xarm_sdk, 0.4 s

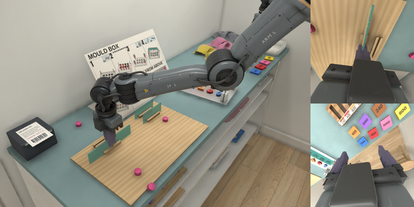R 619 -169 197, 0 0 -100, 0 -100 0, 94. L 279 744 44, 0 0 -100, 87 50 0, 3. Base. Camera -388 844 655, 76 -31 -57, -37 -93 1
right.set_servo_cartesian([618.9, -169.1, 197.5, 180.0, 0.0, 0.0])
right.set_gripper_position(850)
left.set_servo_cartesian([278.9, 744.1, 44.1, -180.0, 0.3, 119.7])
left.set_gripper_position(28)
base.move(0.0, 0.0, 0.0)

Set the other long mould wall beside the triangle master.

right.set_servo_cartesian([618.9, -169.0, 197.2, 180.0, 0.0, 0.0])
left.set_servo_cartesian([281.4, 739.0, 70.5, -179.7, -0.2, 118.7])
left.set_gripper_position(1)
base.move(0.0, 0.1, 0.0)
